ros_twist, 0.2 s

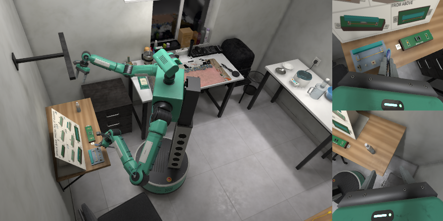R 798 -246 1014, 24 44 -87, 89 -46 1, 70. L 502 288 879, 57 -3 -82, -4 -100 1, 6. Base. Camera 95 1255 2459, -3 -66 -75, -99 -8 11

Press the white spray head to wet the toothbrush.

right_twist: {linear: {x: 0.000, y: -0.003, z: -0.002}, angular: {x: 0.00, y: 0.00, z: 0.00}}
right_gripper: {position: 0.070}
left_twist: {linear: {x: 0.000, y: 0.000, z: 0.000}, angular: {x: 0.00, y: 0.00, z: 0.00}}
left_gripper: {position: 0.000}
cmd_vel: {linear: {x: 0.000, y: 0.000}, angular: {z: 0.00}}
